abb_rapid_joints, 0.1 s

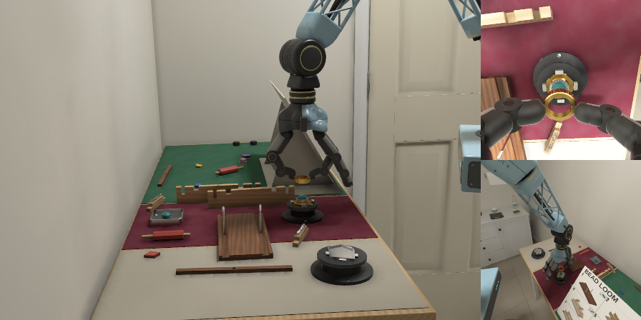R joints -1 22 28 126 -17 36 -155, 520 216 99, 0 0 -100, -96 -27 0, 29, tips 0 -29 158, 30 101 174, 0 24 160, -30 101 174. Torso joints 488. Base. Camera 225 1454 468, 33 -91 -25, -94 -33 -4
MoveAbsJ [-1.0,22.0,27.8,125.6,-17.2,35.7,-154.7], vmax, fine, tool0;
g_MoveTo 29.5;
Set_thumb [0.0,-28.6,158.0];
Set_index [30.3,100.6,173.9];
Set_middle [0.0,24.1,160.2];
Set_ring [-30.3,100.6,173.8];
Set_torso [488.4];
Set_base [0.0,0.0,0.0];

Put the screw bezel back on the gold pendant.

MoveAbsJ [-1.0,24.2,27.8,123.8,-17.0,38.1,-155.2], vmax, fine, tool0;
g_MoveTo 14.9;
Set_thumb [0.0,-25.1,156.7];
Set_index [30.3,100.4,174.0];
Set_middle [0.0,19.5,158.5];
Set_ring [-30.3,100.4,173.9];
Set_base [0.1,0.0,0.0];
